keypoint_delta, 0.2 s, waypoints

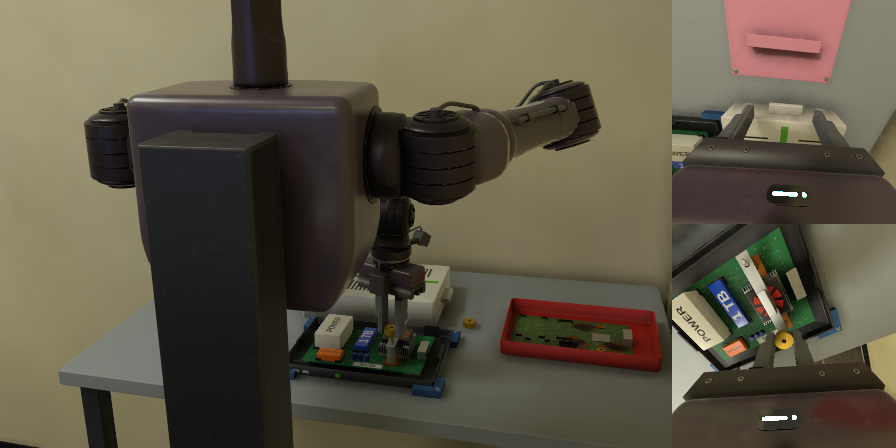R 81 574 1211, 0 100 -1, 79 0 -62, 25. L -79 579 1562, 0 100 0, 29 0 96, 85. Base. Camera 1503, -1 30 95, 100 3 0

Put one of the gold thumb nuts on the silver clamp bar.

R500504500505500496496500503 L500500500 B500500500
